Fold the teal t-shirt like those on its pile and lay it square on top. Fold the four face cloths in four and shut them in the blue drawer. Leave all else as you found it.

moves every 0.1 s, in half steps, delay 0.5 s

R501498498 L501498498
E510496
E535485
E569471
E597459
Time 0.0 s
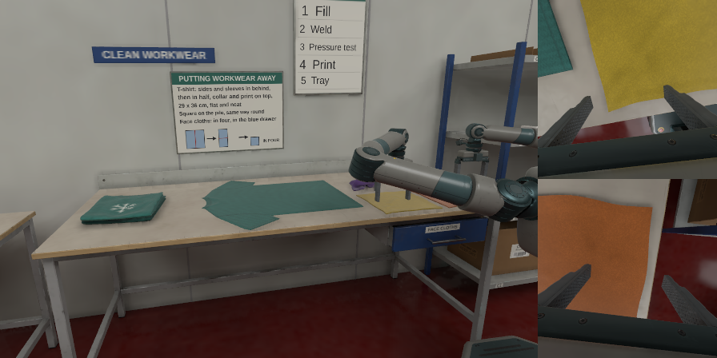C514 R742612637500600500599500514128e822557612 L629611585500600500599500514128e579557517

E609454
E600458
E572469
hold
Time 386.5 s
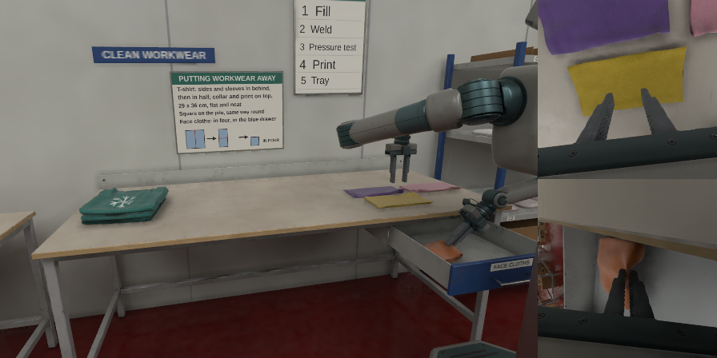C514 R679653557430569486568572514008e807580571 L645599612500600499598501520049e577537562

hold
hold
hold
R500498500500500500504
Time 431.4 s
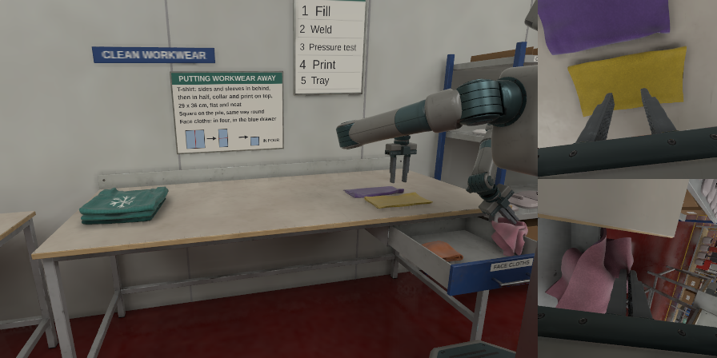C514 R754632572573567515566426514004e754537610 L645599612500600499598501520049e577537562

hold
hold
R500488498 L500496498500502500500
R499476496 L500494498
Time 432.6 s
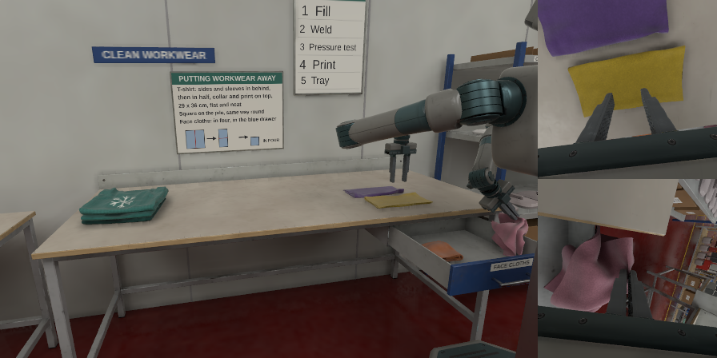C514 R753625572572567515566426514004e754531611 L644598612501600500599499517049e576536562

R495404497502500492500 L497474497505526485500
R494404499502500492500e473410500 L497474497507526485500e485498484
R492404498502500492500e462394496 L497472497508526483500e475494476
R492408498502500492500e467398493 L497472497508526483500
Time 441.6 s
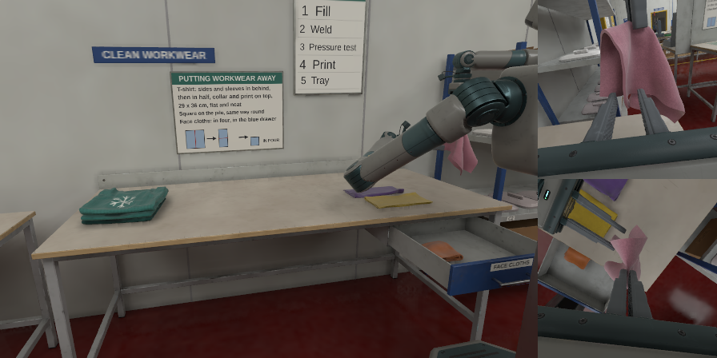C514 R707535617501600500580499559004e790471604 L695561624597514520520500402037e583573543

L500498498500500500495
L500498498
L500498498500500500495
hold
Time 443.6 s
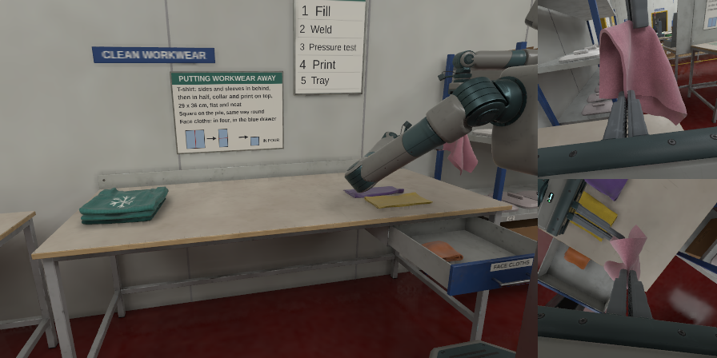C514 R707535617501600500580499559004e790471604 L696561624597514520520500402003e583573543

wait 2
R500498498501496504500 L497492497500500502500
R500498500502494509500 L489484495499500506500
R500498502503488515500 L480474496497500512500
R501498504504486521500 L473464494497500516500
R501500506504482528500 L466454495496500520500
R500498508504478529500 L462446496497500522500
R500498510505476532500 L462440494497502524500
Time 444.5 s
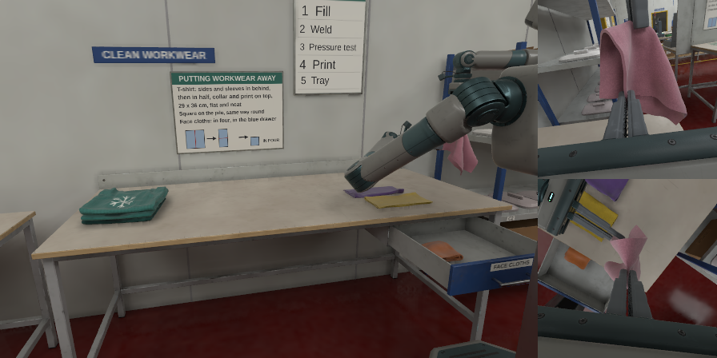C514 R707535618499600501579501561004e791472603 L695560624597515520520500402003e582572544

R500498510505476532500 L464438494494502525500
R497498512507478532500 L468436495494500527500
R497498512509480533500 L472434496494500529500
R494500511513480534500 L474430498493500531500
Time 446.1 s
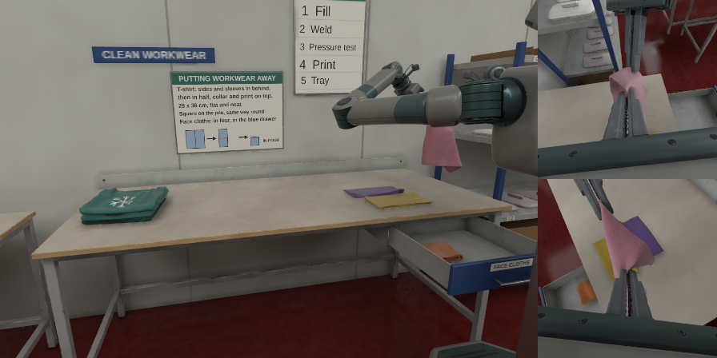C514 R702536625437577507537522590004e823499594 L678522625570569515520500402003e574515565

hold
hold
hold
R497498497 L497498497
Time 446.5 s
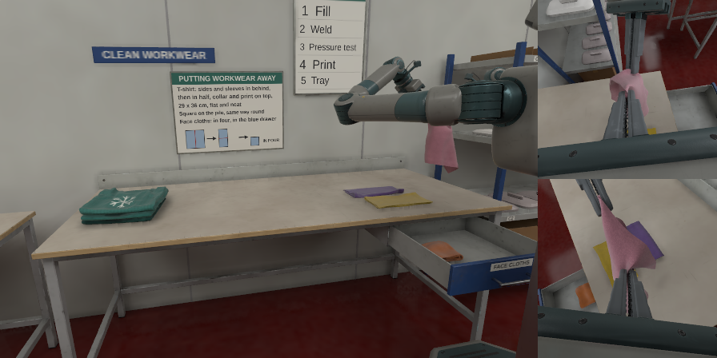C514 R701536626436576507536522591004e824500593 L678521625569571514520500402003e575513566

L495498497
hold
hold
hold
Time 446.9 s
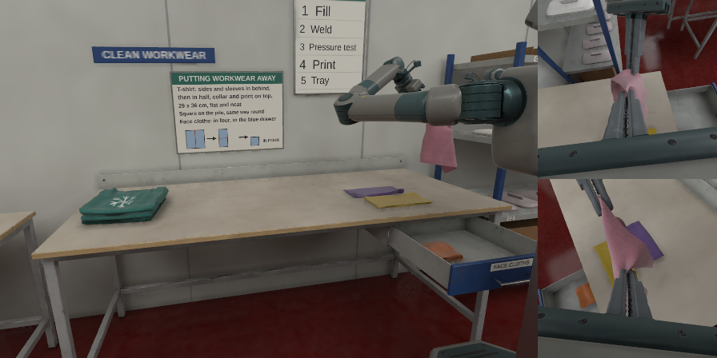C514 R701536626436576507536522591004e824500593 L678521625569571514520500402003e575513566

hold
hold
hold
hold
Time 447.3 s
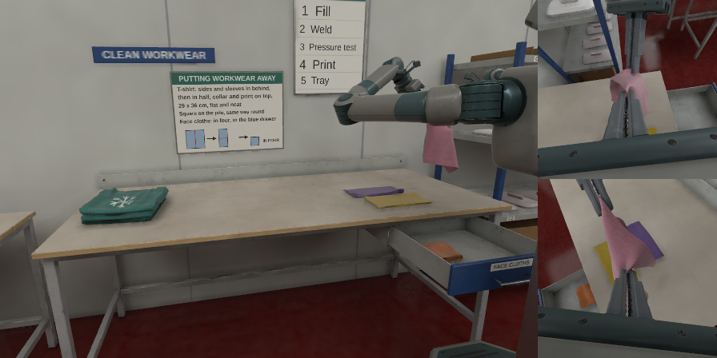C514 R701536626436576507536522591004e823500594 L677521625569571514520500402003e574513566

R501498496502498500510
R503496497502498500523
R507494497502498502500
R509492498501498504507
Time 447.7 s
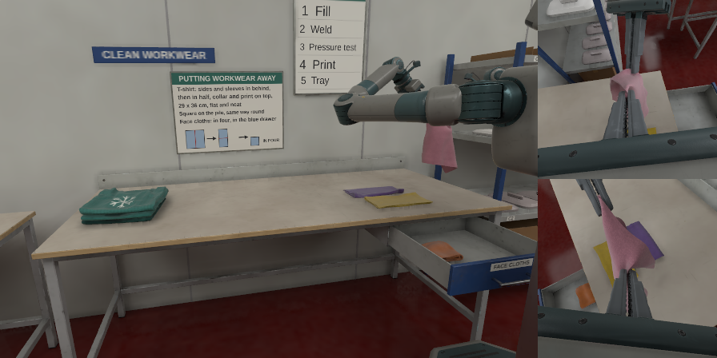C514 R701536626436576507536522591004e823500594 L677521625569571514520500402003e574513566

hold
R505496497502498502500
hold
hold
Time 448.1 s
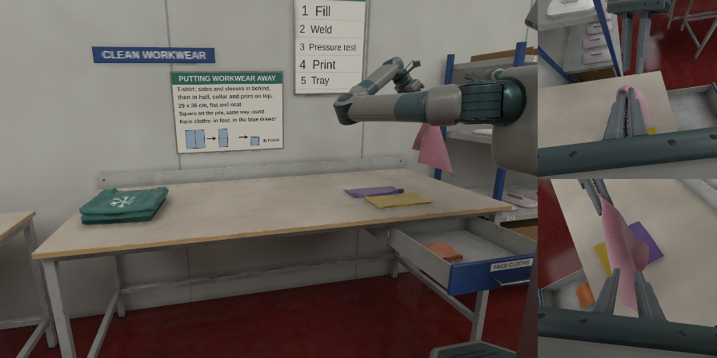C514 R701535626435576507535522591027e824500593 L677521625569571514520500402003e574513566

hold
hold
hold
hold
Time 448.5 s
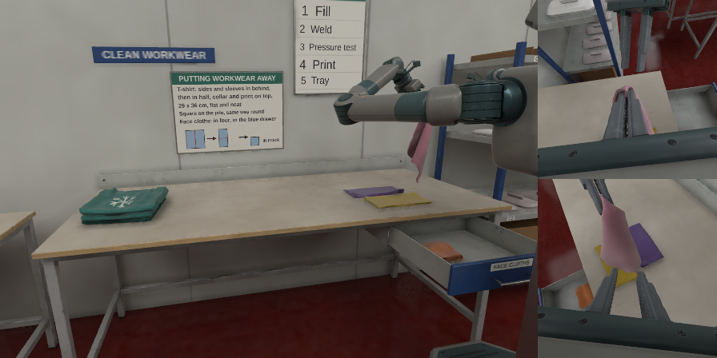C514 R702535626434575507534522592034e825501592 L677521625569571514520500402003e574513566

R507500497503498505500e510500492 L498496498499500504500
R515502497507498508500e524512483 L498494498499500506500
R529510496509494514500e542526468 L497492497497500512500
R539516492512492519500 L497490497497500516500
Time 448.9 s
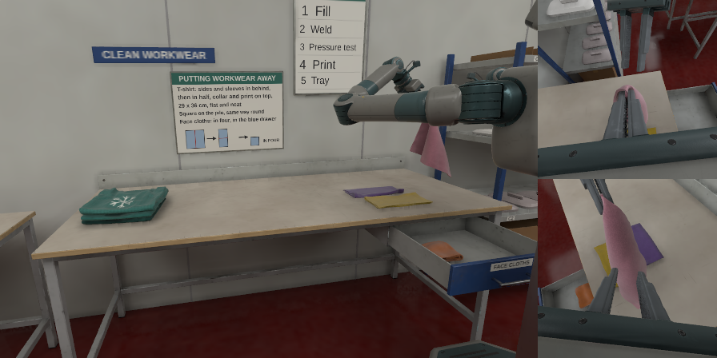C514 R702535626434575507534522592034e825501592 L677521625569571514520500402003e574513566

R547528492515488524500 L495492497496500520500
R549534490517488526500 L495490497495500521500
R545542491519488525500 L494492499495500523500
R539548490518490522503 L492490498495500523500
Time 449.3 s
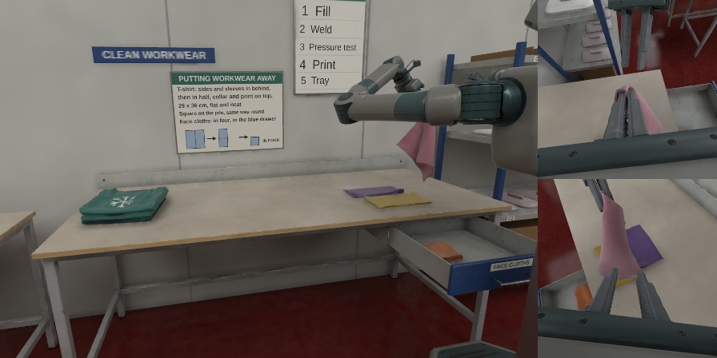C514 R704536626431572508532520593034e829503589 L677520625567573514520500402003e575511566

R534558487516490520500 L492492498495500521500
R530566486517492518500 L490492498498500520500
R528576486515492518500 L491492496498500520500
R525582487515492518500 L491494496496500520500
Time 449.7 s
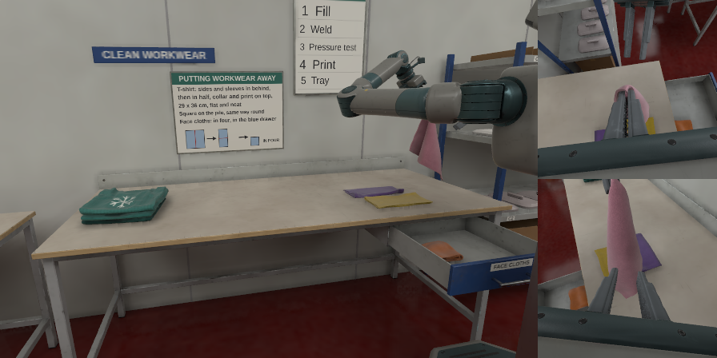C514 R713541625421561509523515596034e840511579 L676519625558580512520500402003e579504569

R519582488513494515500 L493492496496500518500
R515578487514494513500 L494496499497500516500
R509564488510496510500e504536482 L494496499497500514500
R504548491508496508500e500528490 L495498497498500510500
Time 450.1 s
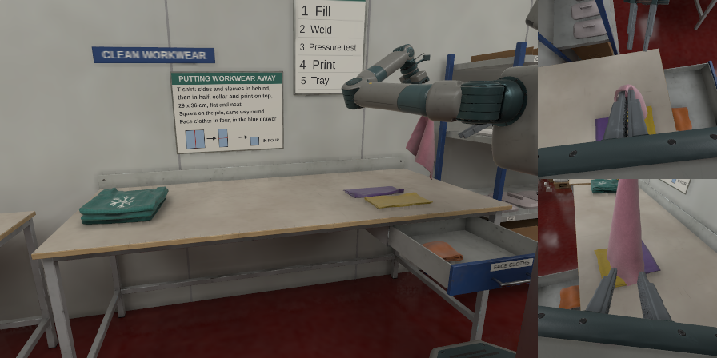C514 R718552623414550510516508598037e847519569 L675518625548587510520500402003e583498572

R501528494
hold
hold
hold
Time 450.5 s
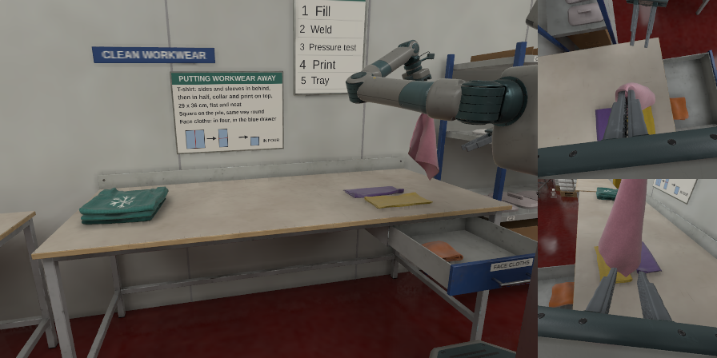C514 R721566621410542510512502599037e850527563 L674518626539592508520500402003e587493574

hold
hold
hold
hold
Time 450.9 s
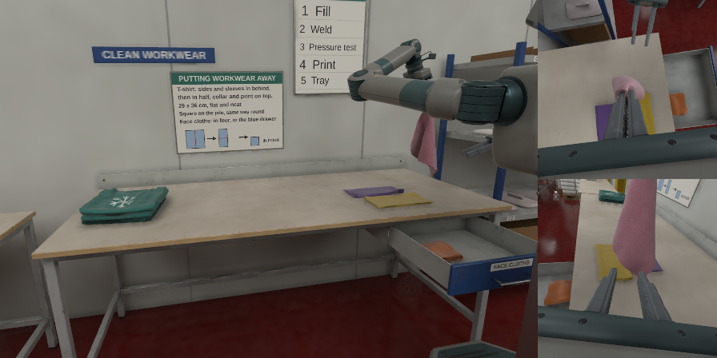C514 R722569620409540510511500599037e850529562 L674518625537593507520500402003e588492574

hold
hold
hold
hold
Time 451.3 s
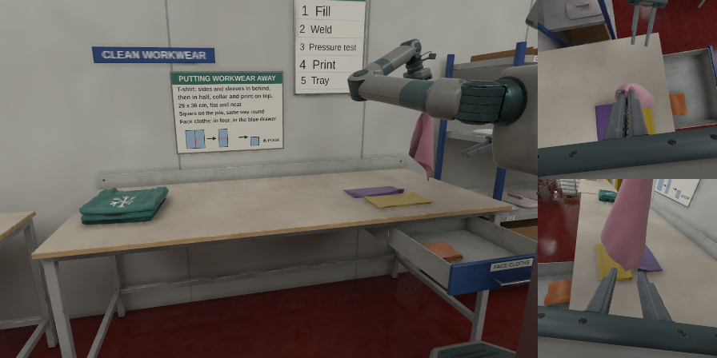C514 R722570620409540510511500599037e850529562 L674518625537593507520500402003e588492574

hold
hold
hold
hold
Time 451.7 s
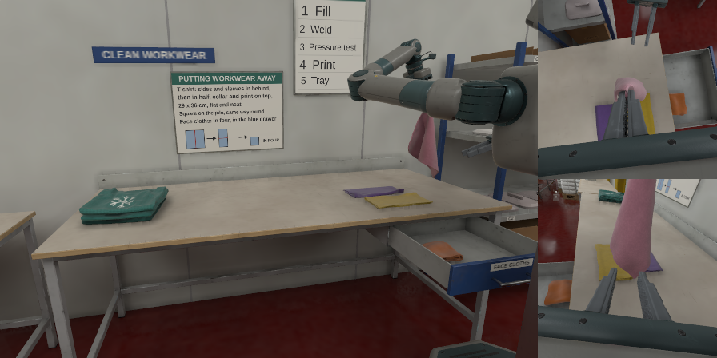C514 R722570620409540510511500599037e850529562 L674518625537593507520500402003e588492574

hold
hold
hold
hold
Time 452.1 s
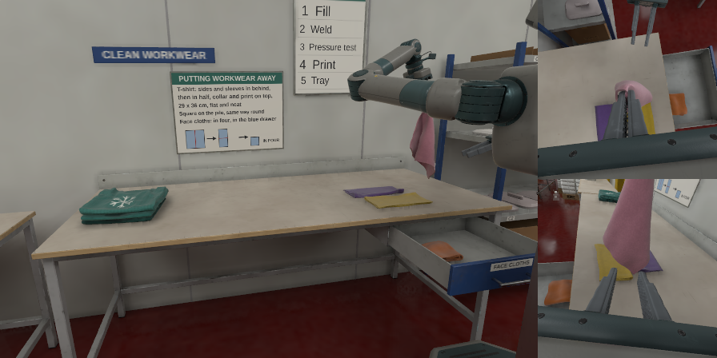C514 R722570620409540510511500599037e850529562 L674518625537593507520500402003e588492574

hold
hold
hold
hold
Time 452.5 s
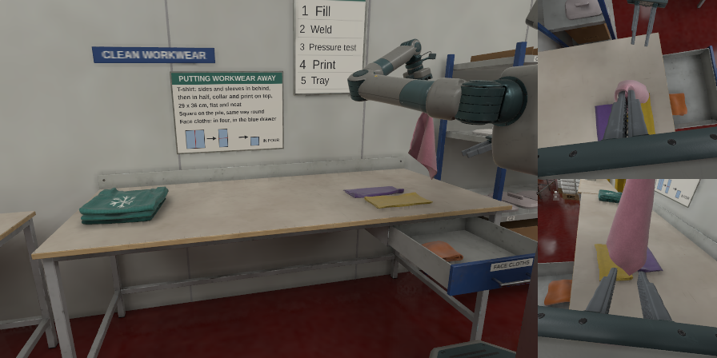C514 R722570620409540510511500599037e850529562 L674518625537593507520500402003e588492574

hold
hold
hold
hold
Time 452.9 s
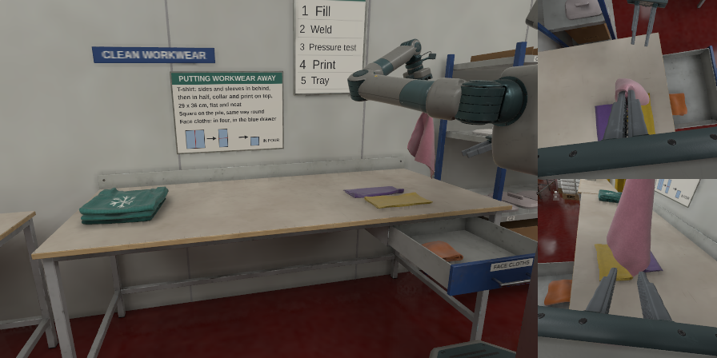C514 R722570620409540510511500599037e850529562 L674518625537593507520500402003e588492574

hold
hold
hold
hold
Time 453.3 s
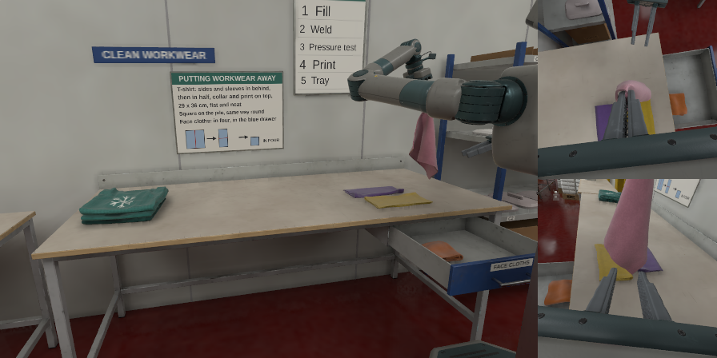C514 R722570620409540510511500599037e850529562 L674518625537593507520500402003e588492574

hold
hold
hold
hold
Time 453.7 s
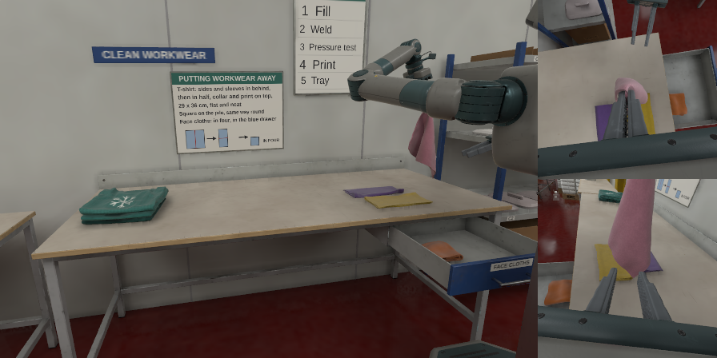C514 R722570620409540510511500599037e850529562 L674518625537593507520500402003e588492574

hold
hold
hold
hold
